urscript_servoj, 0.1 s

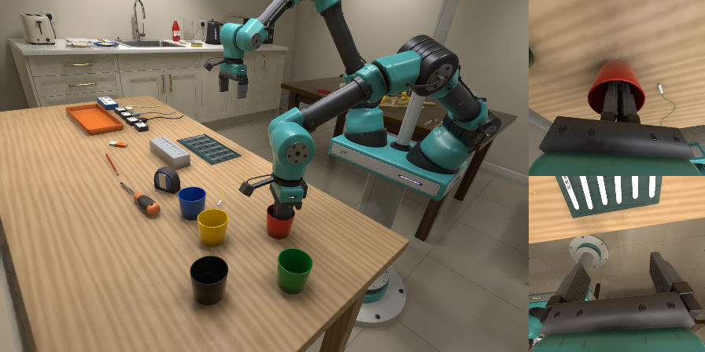R joints 15 18 108 -25 51 0, 508 -488 208, 0 0 -100, 0 -100 0, 94. L joints -19 66 66 -22 58 0, 766 21 50, 0 0 -100, -54 -84 0, 5. Camera 1240 378 489, -65 -58 -49, -70 70 9
servoj([0.2632, 0.3101, 1.8917, -0.4386, 0.8941, 0.0061]) # right
rq_move(0) # right
servoj([-0.3308, 1.1455, 1.1435, -0.3921, 1.0071, 0.0034]) # left
rq_move(242) # left

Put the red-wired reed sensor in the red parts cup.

servoj([-0.3238, 1.1646, 1.1477, -0.3996, 0.9834, 0.0084]) # left
rq_move(202) # left
